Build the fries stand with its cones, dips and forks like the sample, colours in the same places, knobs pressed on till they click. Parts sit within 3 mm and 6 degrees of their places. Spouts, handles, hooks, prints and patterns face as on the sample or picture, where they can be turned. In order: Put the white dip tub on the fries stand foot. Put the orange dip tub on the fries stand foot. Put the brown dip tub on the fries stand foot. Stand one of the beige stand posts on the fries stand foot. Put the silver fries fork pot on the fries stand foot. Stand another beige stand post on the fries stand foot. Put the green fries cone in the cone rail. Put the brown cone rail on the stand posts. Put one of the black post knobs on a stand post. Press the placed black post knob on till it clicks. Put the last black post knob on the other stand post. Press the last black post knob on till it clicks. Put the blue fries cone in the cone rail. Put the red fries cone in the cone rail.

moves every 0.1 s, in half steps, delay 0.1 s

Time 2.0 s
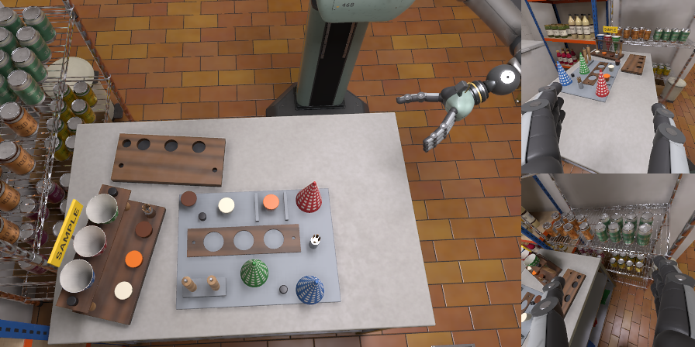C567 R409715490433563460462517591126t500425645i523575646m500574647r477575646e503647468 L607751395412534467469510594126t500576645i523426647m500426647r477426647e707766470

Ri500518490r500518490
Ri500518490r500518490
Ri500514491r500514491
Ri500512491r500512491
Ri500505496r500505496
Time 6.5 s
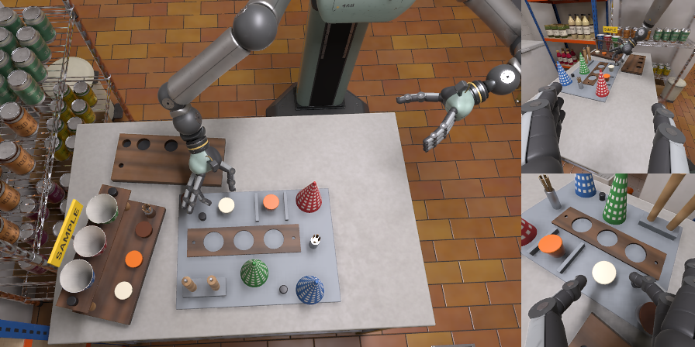C567 R475795360533570437419486443063t500459645i523603629m500539646r477603629e501694424 L607751396412534467469510594126t500576645i523426647m500426647r477426647e708766471

R499500502500498500500
hold
hold
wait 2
R500496504
R500494504
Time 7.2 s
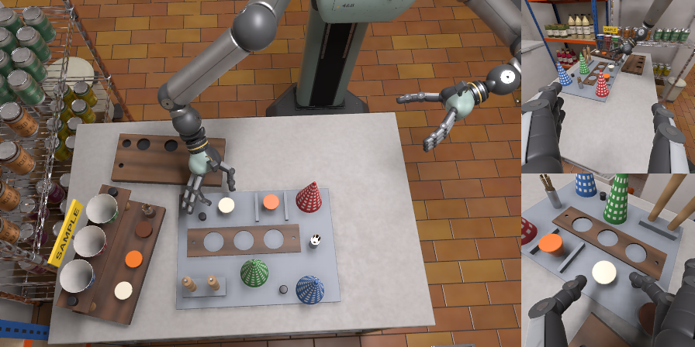C567 R475795360533570437420486442063t500459645i523603629m500539646r477603629e501694424 L607751396412534467469510594126t500576645i523426647m500426647r477426647e708766471

hold
hold
hold
R504504501
R507512498t500502500m500498500
R510520495i500499501m500497500r500499501
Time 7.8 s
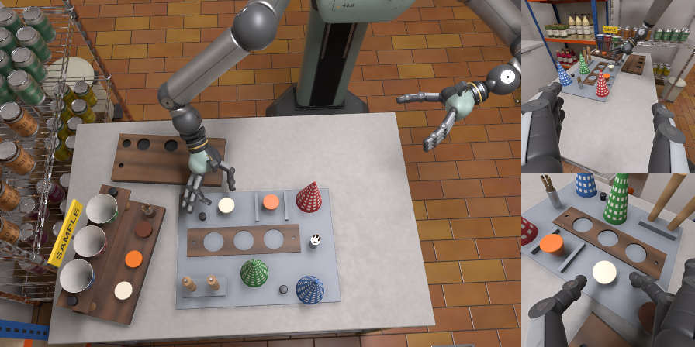C567 R476796360533570437420486442063t500459645i523603629m500539646r477603629e501695423 L607751396412534467469510594126t500576645i523426647m500426647r477426647e708766471

R512524492t500506500i500496504m500491500r500496504
R510524491t500501500i500500501m500499500r500500501
R510522491t500501500
R507520492
R505518493i500501499r500501499
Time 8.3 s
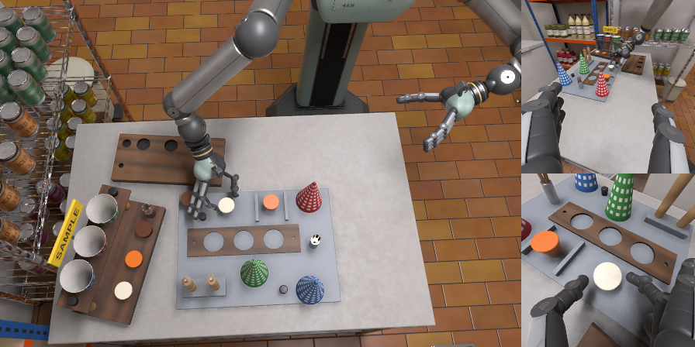C567 R478802357533570437420486442056t500462645i523601630m500536646r477601630e502700421 L607751395412534467469510594126t500576645i523426647m500426647r477426647e708766471

R502514494i500502498r500502498
R503508497
hold
hold
R499498502t500502500i500502498m500498500r500502498
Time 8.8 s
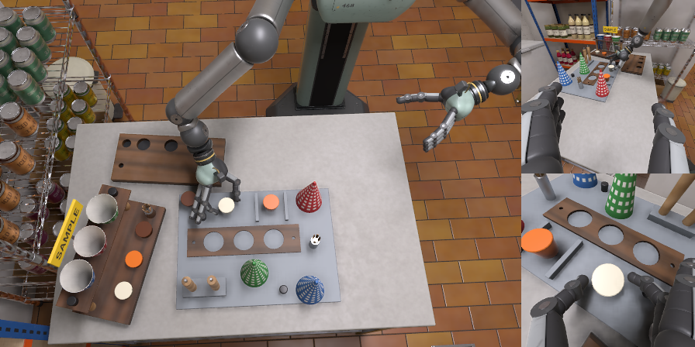C567 R479805356533570437420486442057t500462645i523601631m500537646r477601631e502702421 L607751396412534467469510594126t500576645i523426647m500426647r477426647e708766471

Rt500505500m500495500
Rt500508500m500492500
Rt500511500i500502498m500489500r500502498
Rt500512500m500489500
R501498503t500503499i500501499m500496499r500501499
Rt500504498i500499501m500491497r500499501
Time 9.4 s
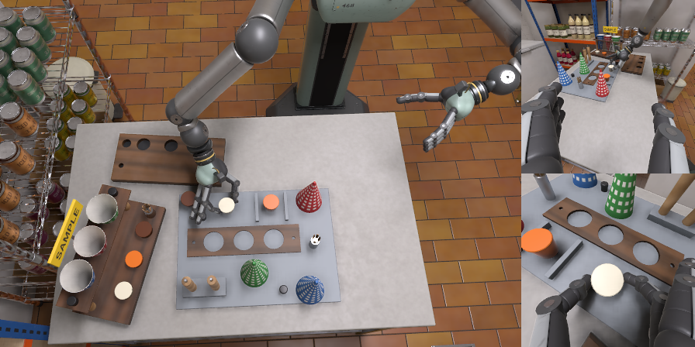C567 R479805356533570437420486442041t500470645i523600631m500529647r477600632e502702421 L607751395412534467469510594126t500576645i523426647m500426647r477426647e708766471

Ri500495504m500490497r500495504
Rt500507498i500493505m500489497r500493505
Ri500493505m500490498r500493505
Ri500493505r500493505
Ri500493504r500493504
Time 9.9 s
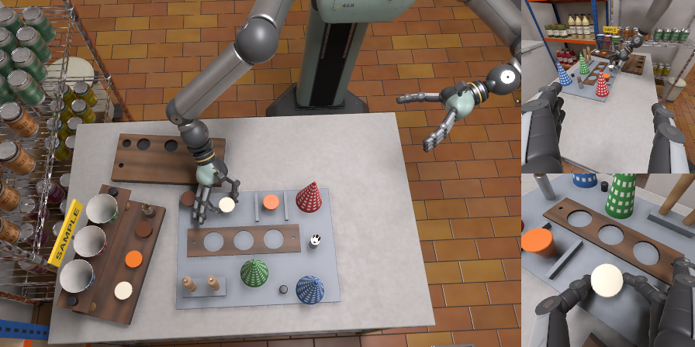C567 R479805356533570437420486442040t500469644i523592637m500527646r477592637e502702421 L607751395412534467469510594126t500576645i523426647m500426647r477426647e708766471

Ri500493504r500493504
R499496502
R499490502i500494503r500494503
R498478506500502500500
R495460517500508500500i500494503r500494503
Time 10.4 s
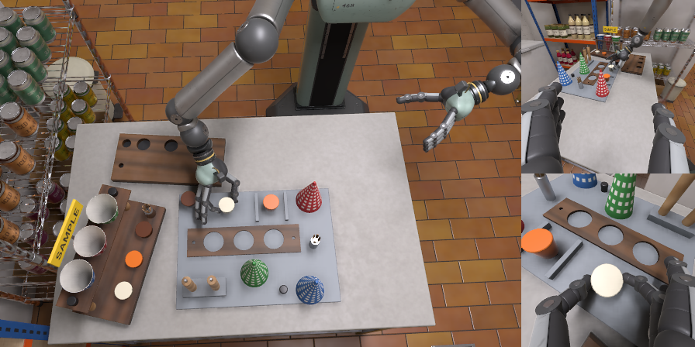C567 R479804356533570437420486442040t500469644i523583643m500527646r477583643e503701421 L607751395412534467469510594126t500576645i523426647m500426647r477426647e708766471

R488442530500516500500
R479438548500526500500
R473442563500532500500
R471458568500534500500
R469470569500538500500
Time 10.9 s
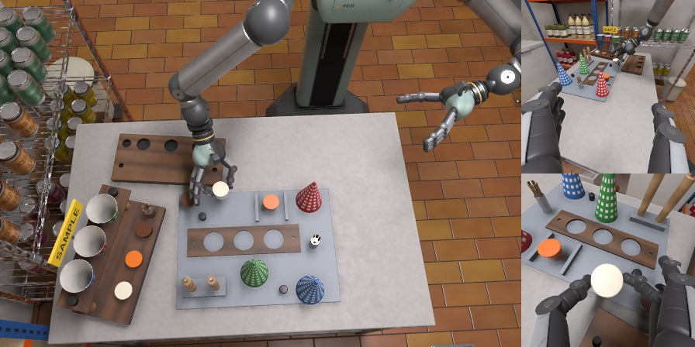C567 R474790367519570431409486461040t500470644i523579645m500527646r477579645e511685426 L607751396412534467469510594126t500576645i523426647m500426647r477426647e708766471

R469482567500538500500
R469486567500538500500e525470514
R469492567500538500500e521476512
R469496567500538500500e522484509
R468502571500538500500e518494503
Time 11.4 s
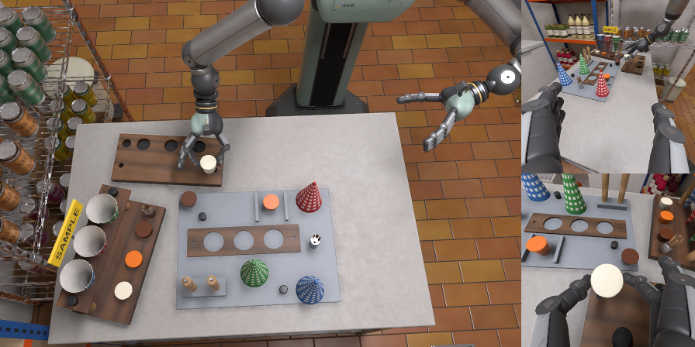C567 R465787386493570429401486496040t500470644i523579645m500527646r477579645e517678429 L607751396412534467469510594126t500576645i523426647m500426647r477426647e708766470

R467510573500536500500e512502496
R467524573500534500500e499514491
R470536566500528500500e489526485
R478540545500518500500e484532481
R488540525502510501500e488534482
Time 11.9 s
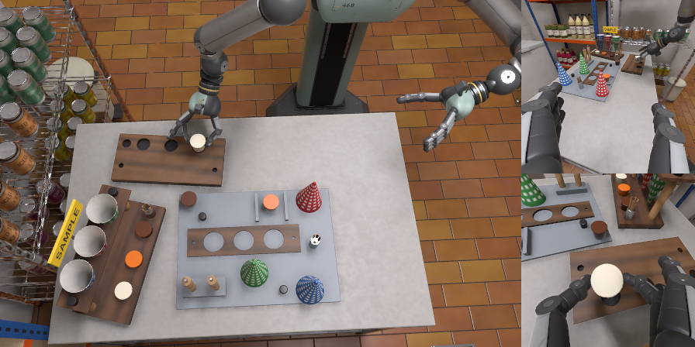C567 R457793404472570434404486525040t500470644i523579645m500527646r477579645e514682427 L607751396412534467469510594126t500576645i523426647m500426647r477426647e708766470

R494532510
R499520504
R500508504
hold
hold
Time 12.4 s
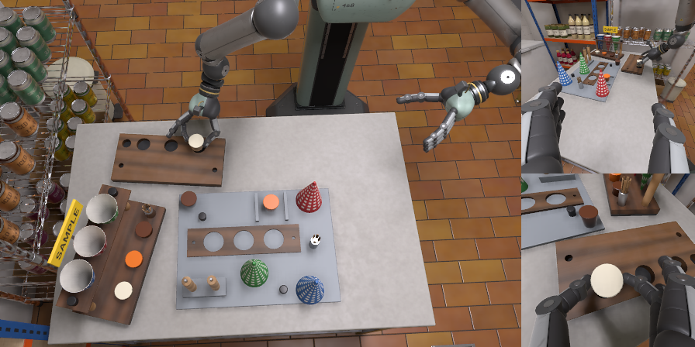C567 R456799406470570435405486528040t500470644i523579645m500527646r477579645e513686425 L607751395412534467469510594126t500576645i523426647m500426647r477426647e708766470

R499498502
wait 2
R500500504
R500502504
R500506504
R500510504
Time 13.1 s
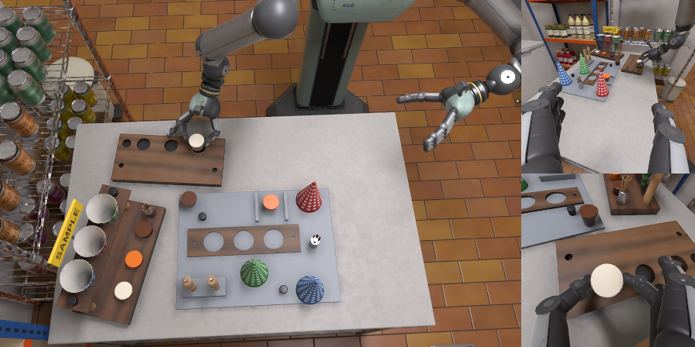C567 R456799406470570435405486528040t500470644i523579645m500527646r477579645e512687425 L607751396412534467469510594126t500576645i523426647m500426647r477426647e708766470

R500514504
R500516504
R499518502
R499518502
R499512502
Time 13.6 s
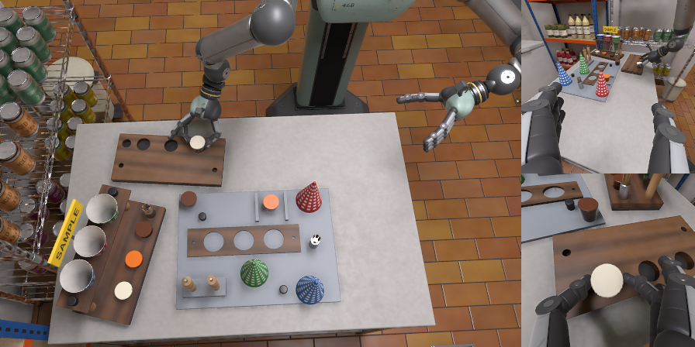C567 R456804406470570435405486528040t500470644i523579645m500527646r477579645e511692423 L607751395412534467469510594126t500576645i523426647m500426647r477426647e708766470

R499506504t500505499i500499500m500493498r500499500
R500502504t500502500m500498500
Rt500499500i500501500m500501500r500501500
Ri500501500r500501500
Rt500499500
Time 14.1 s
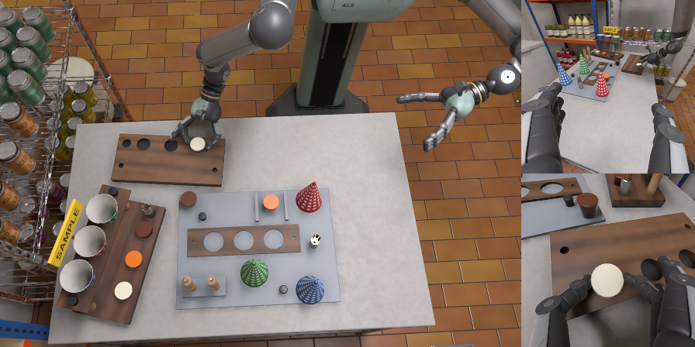C567 R456805406470570435405486528042t500469645i523579645m500529646r477579645e510693422 L607751396412534467469510594126t500576645i523426647m500426647r477426647e708766470

Rt500498500m500500499
Rt500496500m500502500
Rt500491500i500508496m500508500r500508496
Rt500490500i500514492r500514492
Rt500491500i500517489r500517489
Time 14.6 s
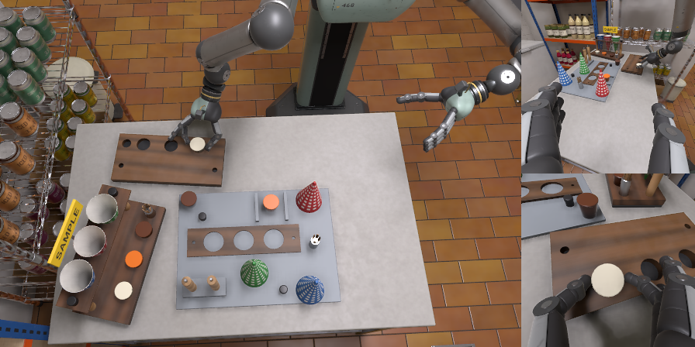C567 R456805406470570435405486528054t500464644i523585642m500535646r477585642e510693422 L607751396412534467469510594126t500576645i523426647m500426647r477426647e708766470

R499500502t500492500i500515489m500502500r500515489
Ri500511492r500511492
Rt500495501i500507495r500507495
hold
Ri500501499r500501499
R499502502500500500500i500501499r500501499
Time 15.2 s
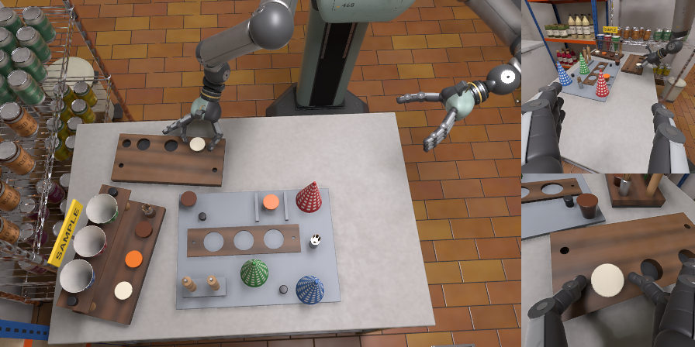C567 R456805406471570435405486528061t500459645i523601630m500537646r477601630e510692422 L607751396412534467469510594126t500576645i523426647m500426647r477426647e708766470

Rt500498501i500502498r500502498
R499500502
R500496504t500499500
R502490507t500499500
R506474513t500501500
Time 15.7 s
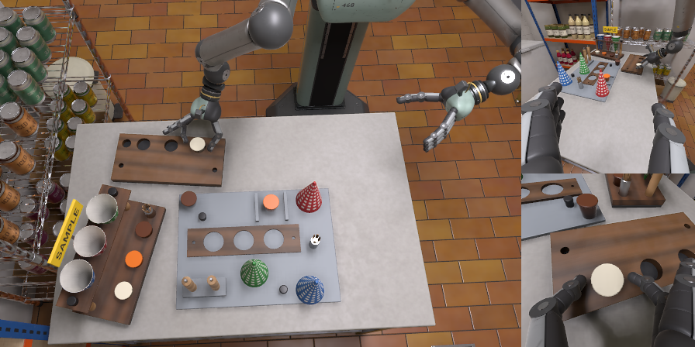C567 R456805407471570435405486528062t500458645i523601631m500537646r477601631e510692423 L607751395412534467469510594126t500576645i523426647m500426647r477426647e708766470

R511462515t500501500m500503501e507466516
R524458505498494499500
R539462487499486497500m500502500
R552472465499478497500
R565484444500470496500
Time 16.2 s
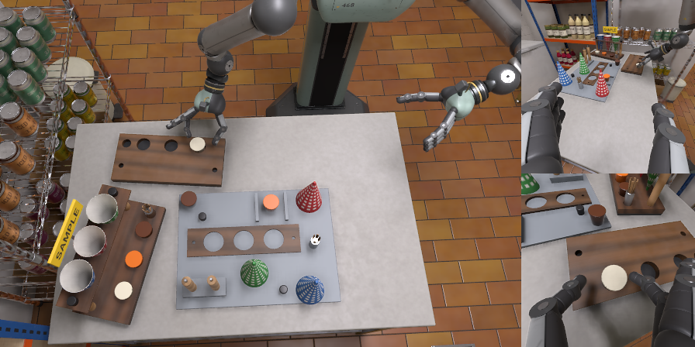C567 R463796406476570433403487521063t500458645i523601631m500539647r477601631e515683427 L607751396412534467469510594126t500576645i523426647m500426647r477426647e708766470

R567492438500464494500
R566496442500462494500e507494503
R560496444498462493500
R558496445498462493500
R555496446500462494500
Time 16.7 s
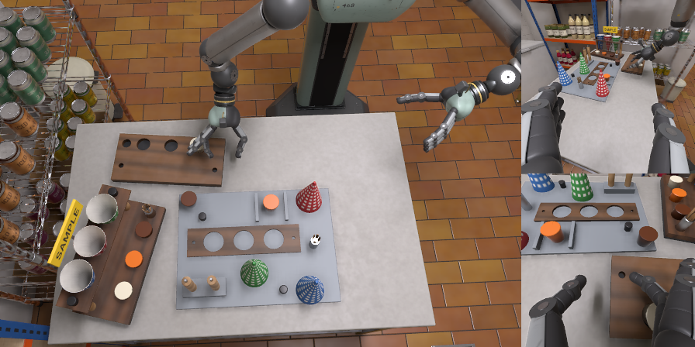C567 R481794389503571429401492488063t500458645i523601631m500539647r477601631e517682427 L607751396412534467469510594126t500576645i523426647m500426647r477426647e708766470

R560496444502460494500
R561498442502462494500
R564498441502464494500e507514492
R567498438500466494500e507516492
R565496439500470496500e510518491
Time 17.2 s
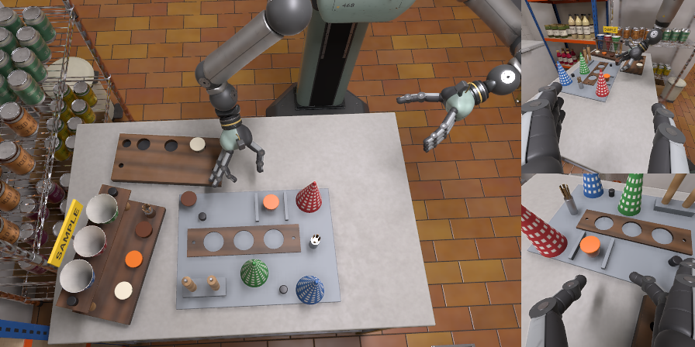C567 R498794373530571437411498455063t500458645i523601631m500539647r477601631e520685425 L607751395412534467468510594126t500576645i523426647m500426647r477426647e708766470

R551498453501476496500
R532498472501486498500
R515498489
R503498497
R499498502500500500500
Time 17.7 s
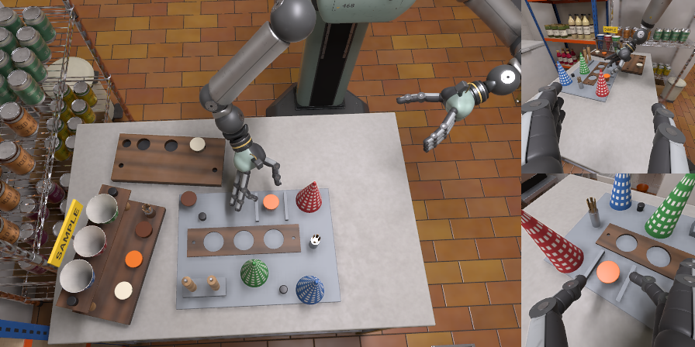C567 R508794363541571442419500442063t500458645i523601631m500539647r477601631e522687424 L607751395412534467469510594126t500576645i523426647m500426647r477426647e708766471

hold
hold
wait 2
R497498503
hold
R497500501
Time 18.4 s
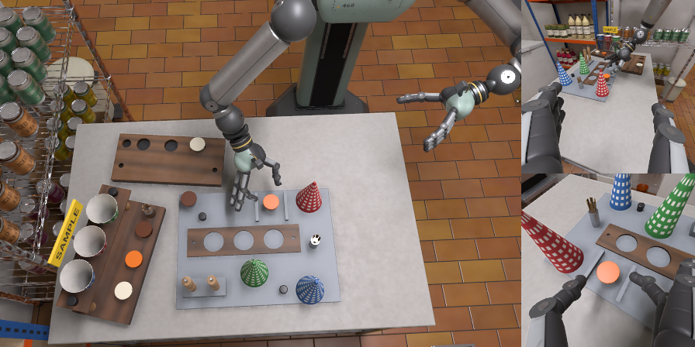C567 R508794363541571443419500442063t500458645i523601631m500539647r477601631e522687424 L607751396412534467469510594126t500576645i523426647m500426647r477426647e708766471

hold
hold
hold
R502506501
R503514497t500501500i500502498m500498500r500502498
R507524492e511530487
